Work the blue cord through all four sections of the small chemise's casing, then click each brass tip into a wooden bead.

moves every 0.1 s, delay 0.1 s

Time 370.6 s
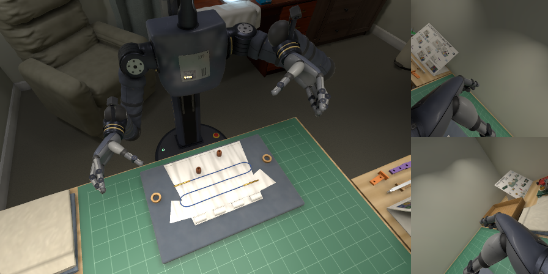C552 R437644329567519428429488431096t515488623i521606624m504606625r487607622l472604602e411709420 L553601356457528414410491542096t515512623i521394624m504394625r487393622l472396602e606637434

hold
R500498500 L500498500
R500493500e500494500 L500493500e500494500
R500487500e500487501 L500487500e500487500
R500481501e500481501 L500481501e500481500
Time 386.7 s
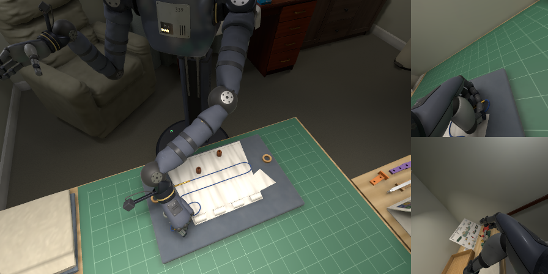C552 R361604389515519403402488483096t515488623i521606624m504606625r487607622l472604602e390669480 L472700309500600498432502573000t518462607i519448608m506456565r490458557l479459552e510631387

L500500501501491498500t502492496i502507496m500499500
L500499501500495499500
Lt502491495i501508495m500499499r500499499l500499499
hold
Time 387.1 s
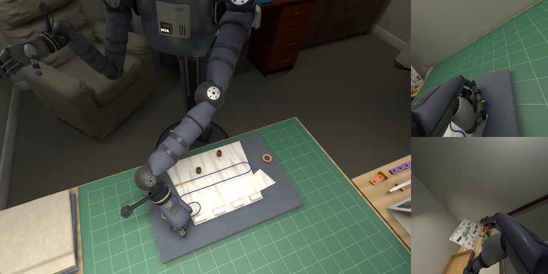C552 R361604389515519403402488483096t515488623i521606624m504606625r487607622l472604602e390669480 L473700310503600499424503565000t519462607i521448609m506455565r490458557l479459552e500628388

hold
hold
L500500500500504500500
L501499499500509501500
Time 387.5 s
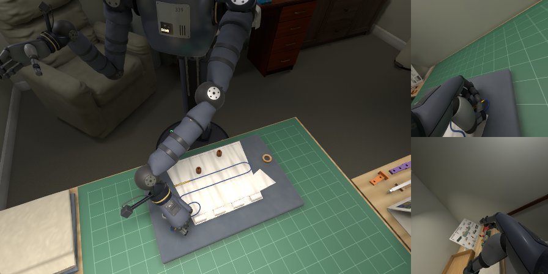C552 R361604389515519403402488482096t515488623i521606624m504606625r487607622l472604602e390669480 L472700310503600499425503566000t519462607i519448608m506455564r490457557l478458551e500628388

L502499499500513502500
L502499500500516502500
L501500500500517502500
L501500500500517502500e529503497
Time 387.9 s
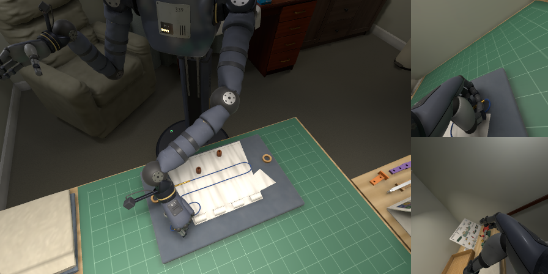C552 R361604389515519403402488482096t515488623i521606624m504606625r487607622l472604602e390669480 L473699309501600498440502580000t519462607i519448608m506455564r490457557l478458551e511632387

L500500500500517502500
L501501499500516502500
L501501499500514502500
L501501500500511502500
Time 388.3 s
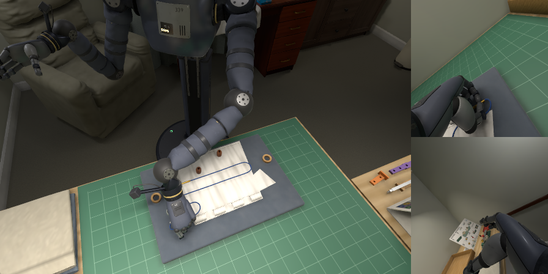C552 R361604389515519403402488482096t515488623i521606624m504606625r487607622l472604602e390669480 L473700309498600499461501592000t519462607i519448608m506455564r490457557l478458551e523633386

L500500500
hold
L500499500500501500500
L500500500
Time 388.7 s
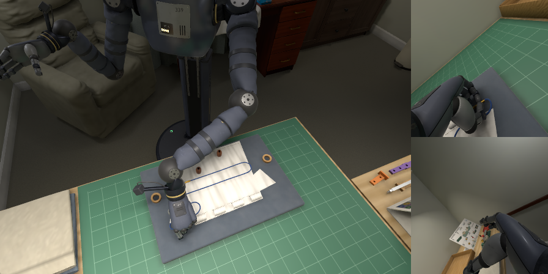C552 R361604389515519403402488482096t515488623i521606624m504606625r487607622l472604602e390669480 L473700309496600499468500595000t519462607i519448608m506455564r490457557l478458551e526634386

hold
hold
L503500501
L506501502500501500500t501492495i502508494m500500499r500500499
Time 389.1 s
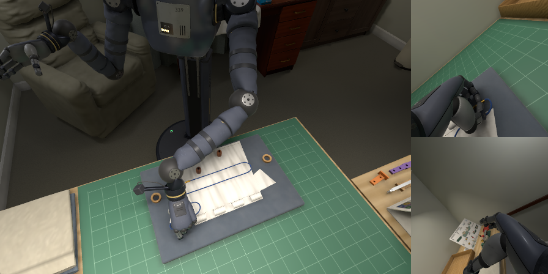C552 R361604389515519403402488482096t515488623i521606624m504606625r487607622l472604602e390669480 L473700309496600499469500595000t519462607i519448608m506455564r490457557l478458551e527634386

L512501504
L516500506
L522501508
L525501509
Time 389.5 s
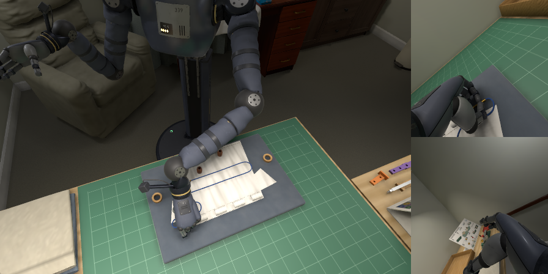C552 R361605389515519403402488483096t515488623i521606624m504606625r487607622l472604602e390669480 L477700311496600499471500596000t520462607i519448608m506455563r490457556l478458551e532634387

L520500507
L514500505500499501500t499494497i501506496
L508501503499497503500t499498499i500502499
L505501501498494505500t500501500i500499500
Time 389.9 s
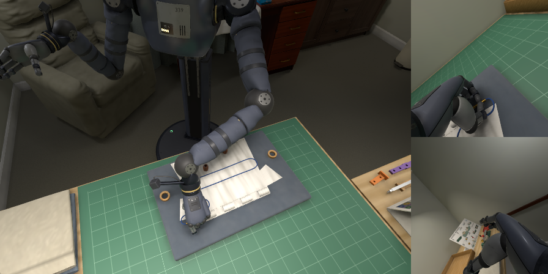C552 R361605389515519403402488482096t515488623i521606624m504606625r487607622l472604602e390669480 L484700313495600498470500595000t520462607i519448608m506455563r490457556l478458551e540635389

L503500500t500502500i500498500
L500500499t500504500i500496500
L491500496t500505500i499495500
L483501494t497495500i500504500m500502511r500503510l501503509e484497495
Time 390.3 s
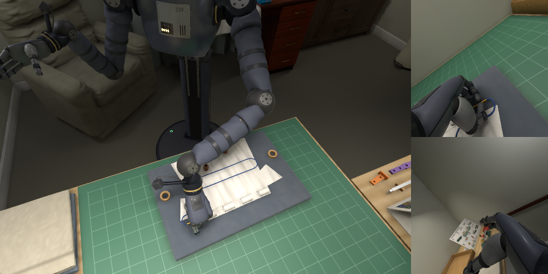C552 R362604389515519403402487482096t515488623i521606624m504606625r487607622l472604602e390669480 L484700313491600497465500594000t520465607i519445608m506455563r490457556l478458551e541636389

L486502496t497495500
L494501498t498496500
L498502500t500496500i501504499l500500502
L500502500t500499498i501503498
